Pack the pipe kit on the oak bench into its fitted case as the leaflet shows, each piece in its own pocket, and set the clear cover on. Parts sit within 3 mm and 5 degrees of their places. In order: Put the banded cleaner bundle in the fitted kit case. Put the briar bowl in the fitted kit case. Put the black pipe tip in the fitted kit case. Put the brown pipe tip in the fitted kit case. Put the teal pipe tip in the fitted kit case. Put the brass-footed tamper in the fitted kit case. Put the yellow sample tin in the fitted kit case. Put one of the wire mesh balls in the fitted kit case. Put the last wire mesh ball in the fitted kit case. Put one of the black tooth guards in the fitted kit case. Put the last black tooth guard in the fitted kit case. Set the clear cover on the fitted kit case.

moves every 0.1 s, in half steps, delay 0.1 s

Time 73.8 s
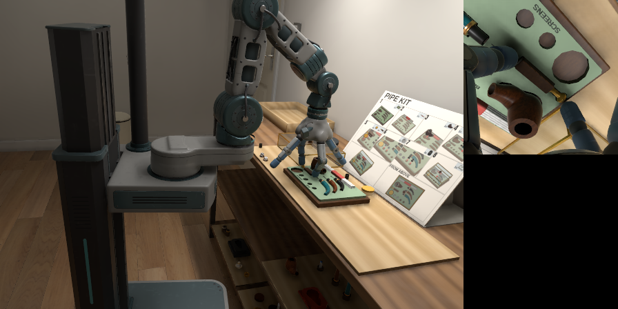C521 R569602503500600500473500596070t500456657i619500642m500545658r381500642e516491486

R500474500
R505448498500504500500
R525440487500520500500i502500498r498500498
R546450475500538500500i503500497r497500497
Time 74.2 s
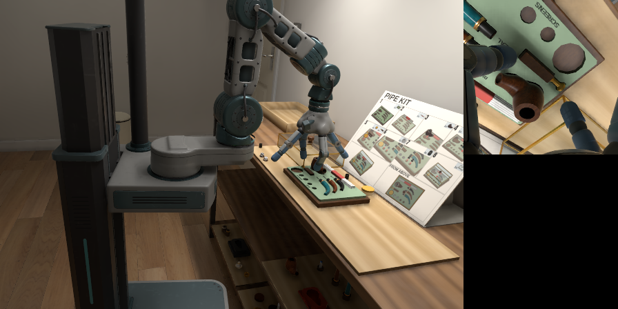C521 R570595502500600500475500597071t500455657i619500642m500545658r381500642e512491484

R553470472501540502500i504500497r496500497
R544490476501532502500r497500497
R527500486500516500500i502500498
R510500493499506498500
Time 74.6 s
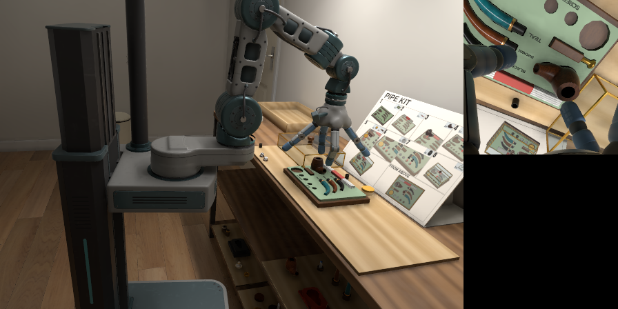C521 R579590497499600500500500600071t500455657i623500639m500545658r377500639e516491484

hold
hold
hold
Rt500493503i496500503m500507502r504500503
Rt500481504i487500510m500522504r513500510
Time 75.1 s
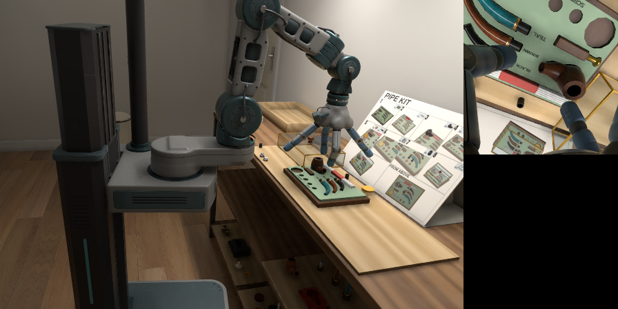C521 R580590496500600500502500600071t500455657i624500639m500545658r376500639e517492484

Rt500463502i477500515m500538501r523500515
Rt500464499i475500515m500538498r525500515
Ri481500510m500528496
Rt500487497i490500505r510500505
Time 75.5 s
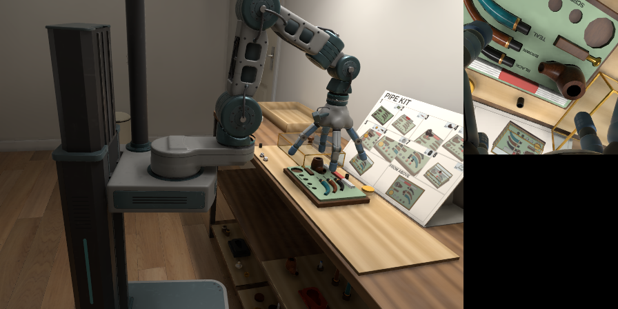C521 R580590497500600500502500600140t500420661i604500653m500579661r397500653e517492484

hold
hold
R500486500t500505499i493500500m500495499r507500500
R500474500500502500500t500511500i488500500m500489500r513500500
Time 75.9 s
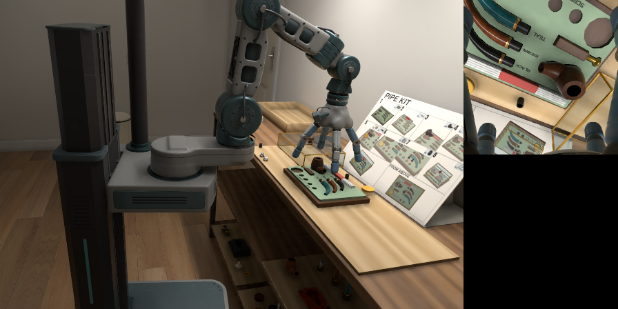C521 R580590497500600500502500600160t500407658i594500657m500593658r406500657e517492484

R500468500t500511500i488500500m500489500
R499466498500502500500t500511500i489500500m500489500r511500500
R501462497501504497500t500511500i489500500m500489500r511500500
R500456496500506496500t500510500i489500500m500490500r511500500
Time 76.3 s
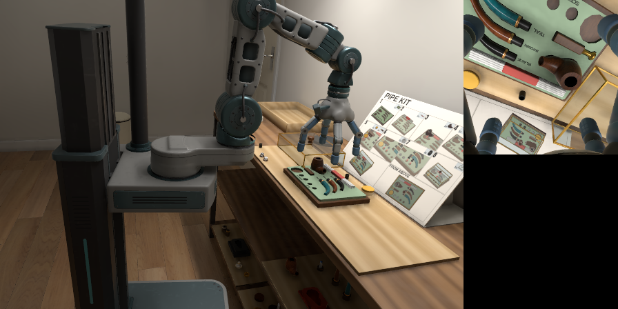C521 R580583496500600500503500600141t500421658i580500658m500581658r419500658e514491483

R501452493501506493500t500510500i489500500m500490500r511500500
R501448493502508490500t500510500i489500500m500490500r511500500
R501448488501510488500t500510500i489500500m500490500r511500500
R502448486502510486500t500511500i489500500m500490500r511500500
